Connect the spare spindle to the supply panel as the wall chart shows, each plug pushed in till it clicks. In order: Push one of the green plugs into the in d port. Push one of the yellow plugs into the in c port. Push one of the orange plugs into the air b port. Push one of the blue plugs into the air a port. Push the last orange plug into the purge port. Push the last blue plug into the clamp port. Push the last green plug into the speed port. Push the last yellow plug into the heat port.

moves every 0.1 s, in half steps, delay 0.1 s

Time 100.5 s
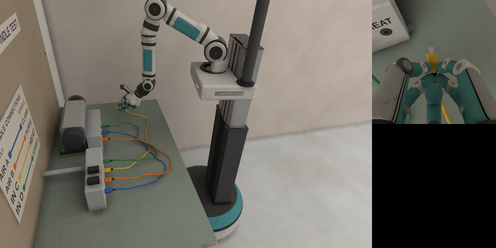C534 R414700576435576502563553557018t500479647i519494647m506506644r512483593l494497643e466551574

R457520432497456506500
R457520449497470506500
R467518470499484504500
R479512485499494504500
hold
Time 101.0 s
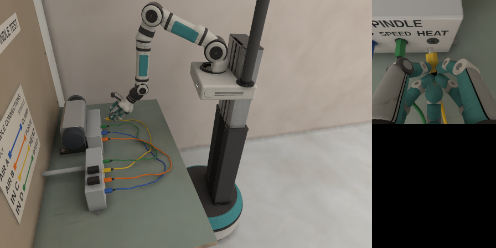C534 R404705559435573479539555574018t500479647i519494647m506506644r512483593l494497643e462558572

hold
R501498501
hold
hold
R500496500503504494500
R497494500506508486500
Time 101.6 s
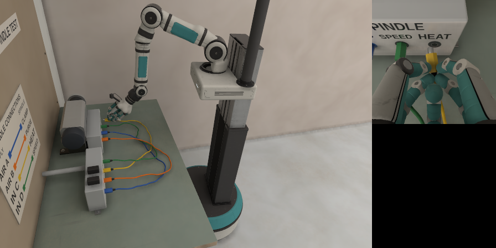C534 R402705558434572479538556574018t500479647i519494647m506506644r512483593l494497643e462560572

R496494499506510483500
R497494497506512483500
R499494499506512483500
R497494497506512483500
R496494499506510483500
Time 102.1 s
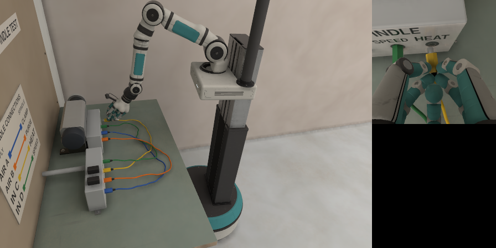C534 R401705558444582488552546572018t500479647i519494647m506506644r512483593l494497643e464555567

R496494499506510483500
R496496499
R493496499501502496500
R493498499
R490496499
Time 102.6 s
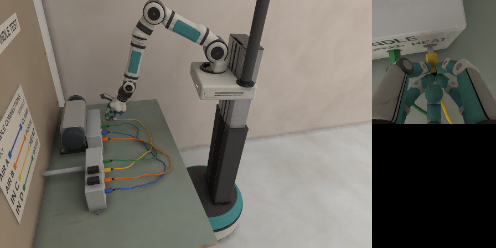C534 R400704557452588494561538570018t500479647i519494647m506506644r512483593l494497643e465553564

R492496497
R492496497
R493498499
hold
hold
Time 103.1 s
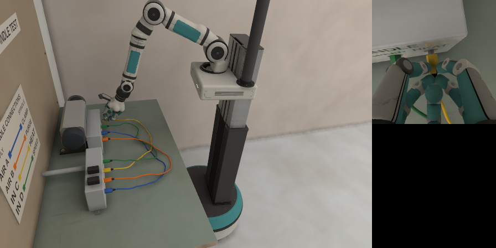C534 R398704557453588495561537570018t500479647i519494647m505508644r512483593l493499643e465554564

hold
R489494500496496513500
R480494497492490525500
R477494497490486530500
R476492496490484530500l509498495
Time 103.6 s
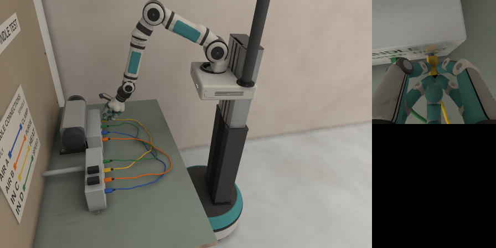C534 R397704556447584491556543571019t500479647i519494647m505510645r512483593l492502643e464555565

R470490493492484531500m495488493l510495495
R467492490490486530500m496487493l511496495
R465490490493490521500
R460490489l513496494
R460492489
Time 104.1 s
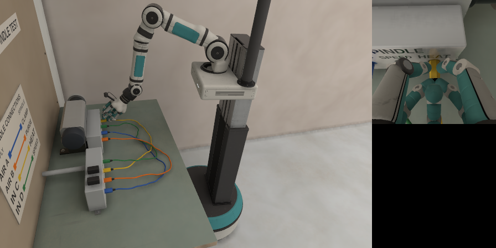C534 R395703556433572479538557573022t500479647i519494647m500516645r512483593l488506644e462560569

hold
R475500494
R487506499
R499510501
R506510503
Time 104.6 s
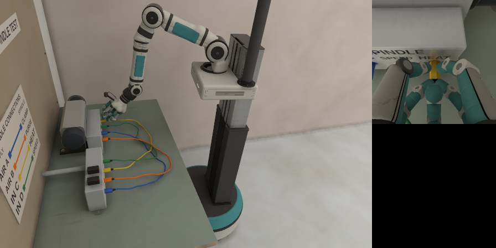C534 R395703556433571479537557573022t500479647i519494647m500515645r512483593l488506644e462560570

R501506501
Rm495491494l510502494
Rm493493495l509505494
hold
Rt500492500i507498500m504505501l494498501
R497498500
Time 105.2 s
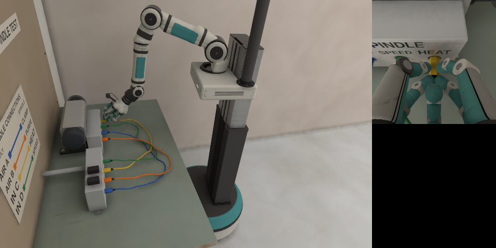C534 R396704556432570478536558573019t500479647i519494647m504510644r512483593l492500643e461561570

Ri507498500m506504501l494496501
Rm507504500l494497500
Rm505505500l494497500
Rm504505500l494497500
Rm505506501l493497501
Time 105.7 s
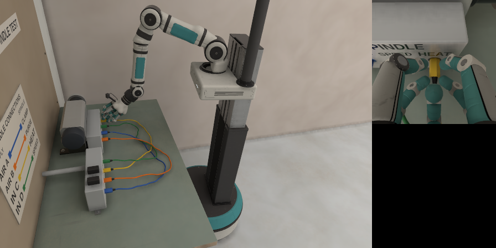C534 R395704556431569478536558573029t500471647i527491647m510515644r512483593l484496643e461561570

Rm506507502l491496502
Rm506508502l490496502
Rm506508502l490496502
hold
Rl495498501
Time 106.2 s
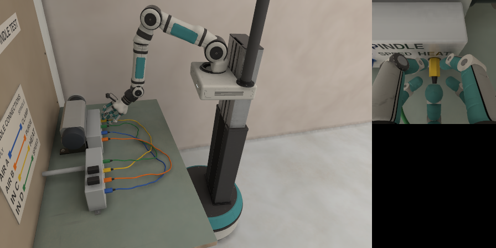C534 R396704556431569478536559573037t500471647i527491647m518525646r512483593l472491646e461561570

hold
R501496501
R504484501
R508468503
R518444507
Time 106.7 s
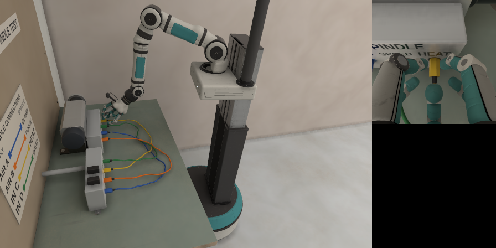C534 R396703556431569478536559573040t500471647i527491647m520528647r512483593l467489647e462560570

R531424511
R545414517
R557416520
R565424522
R572432524
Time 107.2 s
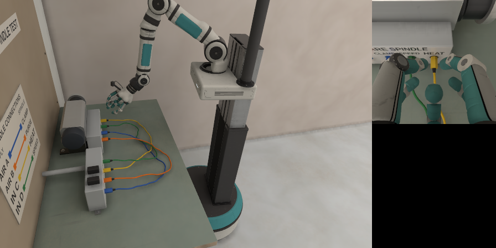C534 R405684559431569478536559573040t500471647i527491647m520528647r512483593l467489647e472542573

R572442524
R569452524
R552466518
R534480511
R516492504
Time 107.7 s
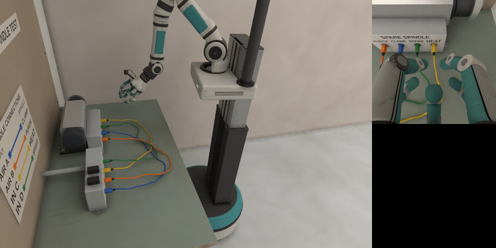C534 R422670565431569478535559573040t500471647i527491647m520528647r512483593l467489647e486527577

hold
R501498501
hold
hold
hold
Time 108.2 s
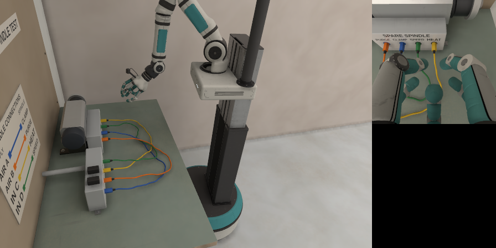C534 R424669565431569478536559573040t500471647i527491647m520528647r512483593l467489647e487526577

hold
hold
hold
hold
hold
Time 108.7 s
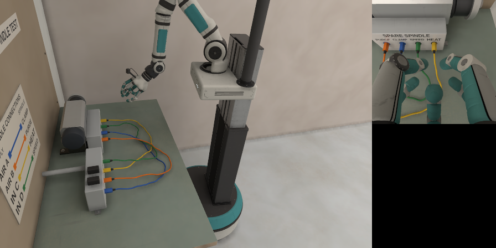C534 R424669565431569478536559573040t500471647i527491647m520528647r512483593l467489647e487526577

done
